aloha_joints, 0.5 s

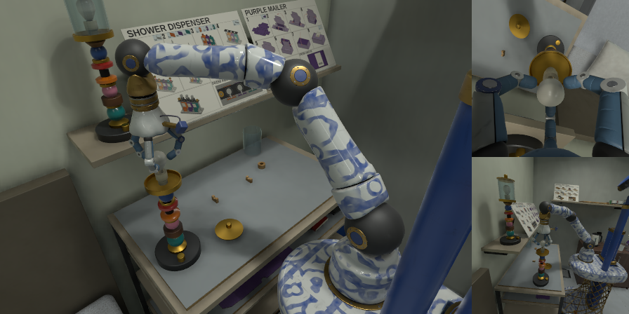R joints 8 39 70 67 -36 96 -30, 496 242 338, 0 0 -100, 14 99 0, 45, tips 0 -31 133, 26 15 133, -26 15 133. Torso joints 550. Base. Camera -98 485 734, 65 -54 -54, -66 -75 -5
[0.137, 0.676, 1.218, 1.165, -0.636, 1.679, -0.519, 0.32, 0.000, -0.031, 0.133, 0.026, 0.015, 0.133, -0.026, 0.015, 0.133, 0.550, 0.000, 0.000, 0.000]

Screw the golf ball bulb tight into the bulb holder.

[0.179, 0.789, 1.432, 1.170, -0.802, 1.760, -1.491, 0.33, 0.000, -0.031, 0.132, 0.027, 0.015, 0.133, -0.027, 0.016, 0.133, 0.550, 0.000, 0.000, 0.000]
